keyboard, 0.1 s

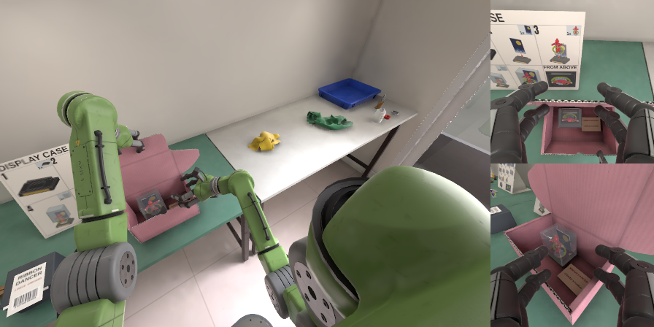R -237 585 444, -89 41 20, 22 -1 98, 62, tips 18 -39 147, 18 39 146, -18 39 146, -18 -39 146. L -393 412 473, -31 81 49, 84 -1 54, 66, tips 19 41 147, 18 -41 147, -18 -41 147, -18 41 147. Base. Head -37 45. Camera 725, 0 71 71, 100 0 0

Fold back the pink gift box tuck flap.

L> d2 s3 i3 j2
